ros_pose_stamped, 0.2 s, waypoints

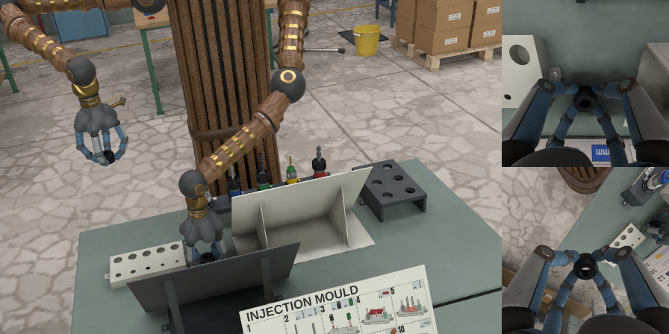R 356 -476 1130, 0 1 -100, 99 -12 0, 41, tips 0 -29 178, 30 0 178, 0 31 177, -30 0 178. L 605 -236 840, 0 0 -100, -71 70 0, 43, tips 0 32 178, 31 0 178, 0 -31 177, -31 0 178. Base. Camera 1786 -268 1884, -84 14 -53, 23 97 -10
right_pose: {position: {x: 0.3561, y: -0.4763, z: 1.1296}, orientation: {x: -0.749, y: -0.662, z: -0.002, w: 0.002}}
right_gripper: {position: 0.0411}
right_thumb: {thumb_x: 0.0000, thumb_y: -0.0294, thumb_z: 0.1776}
right_index: {index_x: 0.0303, index_y: -0.0003, index_z: 0.1779}
right_middle: {middle_x: -0.0004, middle_y: 0.0313, middle_z: 0.1774}
right_ring: {ring_x: -0.0304, ring_y: -0.0002, ring_z: 0.1775}
left_pose: {position: {x: 0.6051, y: -0.2357, z: 0.8396}, orientation: {x: 0.384, y: -0.923, z: 0.001, w: 0.001}}
left_gripper: {position: 0.0427}
left_thumb: {thumb_x: 0.0000, thumb_y: 0.0316, thumb_z: 0.1778}
left_index: {index_x: 0.0314, index_y: -0.0002, index_z: 0.1780}
left_middle: {middle_x: -0.0003, middle_y: -0.0307, middle_z: 0.1773}
left_ring: {ring_x: -0.0306, ring_y: 0.0005, ring_z: 0.1779}
base: {forward: 0.0000, left: 0.0000, turn_left: 0.000}

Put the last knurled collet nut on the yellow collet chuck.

right_pose: {position: {x: 0.3561, y: -0.4764, z: 1.1301}, orientation: {x: -0.749, y: -0.662, z: -0.002, w: 0.002}}
right_gripper: {position: 0.0262}
right_thumb: {thumb_x: 0.0000, thumb_y: -0.0144, thumb_z: 0.1705}
right_index: {index_x: 0.0082, index_y: -0.0003, index_z: 0.1669}
right_middle: {middle_x: 0.0005, middle_y: 0.0101, middle_z: 0.1667}
right_ring: {ring_x: -0.0092, ring_y: 0.0008, ring_z: 0.1668}
left_pose: {position: {x: 0.6046, y: -0.2361, z: 0.8433}, orientation: {x: 0.384, y: -0.923, z: 0.001, w: 0.001}}
left_gripper: {position: 0.0265}
left_thumb: {thumb_x: 0.0000, thumb_y: 0.0141, thumb_z: 0.1687}
left_index: {index_x: 0.0035, index_y: -0.0003, index_z: 0.1630}
left_middle: {middle_x: -0.0003, middle_y: -0.0061, middle_z: 0.1645}
left_ring: {ring_x: -0.0036, ring_y: 0.0005, ring_z: 0.1629}
